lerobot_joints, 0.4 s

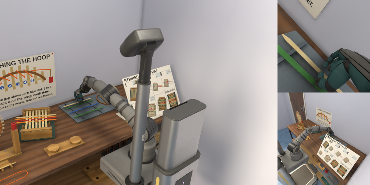R joints -15 61 -39 56 52 38 -28, 702 -15 19, 0 0 -100, 100 0 0, 7, tips 14 26 90, 15 53 92, 6 37 62. Torso joints 446. Base. Camera -763 869 990, 64 -62 -46, -67 -74 8
{"j1.pos": -15.3, "j2.pos": 61.1, "j3.pos": -38.5, "j4.pos": 55.6, "j5.pos": 51.9, "j6.pos": 38.4, "j7.pos": -27.6, "grip.pos": 8, "thumb_x.pos": 14.5, "thumb_y.pos": 25.9, "thumb_z.pos": 90.1, "index_x.pos": 15.0, "index_y.pos": 53.2, "index_z.pos": 92.0, "middle_x.pos": 5.6, "middle_y.pos": 37.0, "middle_z.pos": 61.8, "t1.pos": 446.5, "forward.pos": 0.0, "left.pos": 0.0, "turn_left.pos": 0.0}

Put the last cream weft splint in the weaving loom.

{"j1.pos": -15.1, "j2.pos": 61.4, "j3.pos": -38.0, "j4.pos": 56.1, "j5.pos": 52.2, "j6.pos": 37.5, "j7.pos": -28.1, "grip.pos": 8, "thumb_x.pos": 14.6, "thumb_y.pos": 25.9, "thumb_z.pos": 90.1, "index_x.pos": 15.0, "index_y.pos": 53.2, "index_z.pos": 91.9, "middle_x.pos": 5.6, "middle_y.pos": 37.0, "middle_z.pos": 61.4, "t1.pos": 446.5, "forward.pos": 0.1, "left.pos": 0.2, "turn_left.pos": 0.0}
